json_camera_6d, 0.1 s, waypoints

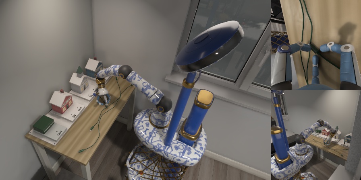R -247 123 1694, 16 96 23, -39 -15 91, 29, tips 0 -23 133, 19 10 132, -20 10 132. Base. Camera 1277, 9 -72 -68
{"arm": {"position": [-0.247, 0.123, 1.694], "rotation": [-0.906, 0.235, -0.352, -0.393, -0.153, 0.907], "gripper": 0.029, "thumb": [0.000, -0.023, 0.133], "index": [0.019, 0.010, 0.132], "middle": [-0.020, 0.010, 0.132]}, "base": [0.000, 0.000, 0.000]}

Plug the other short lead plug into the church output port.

{"arm": {"position": [-0.247, 0.126, 1.696], "rotation": [-0.908, 0.229, -0.350, -0.388, -0.151, 0.909], "gripper": 0.030, "thumb": [0.000, -0.023, 0.133], "index": [0.020, 0.011, 0.132], "middle": [-0.020, 0.011, 0.133]}, "base": [0.001, 0.000, 0.000]}
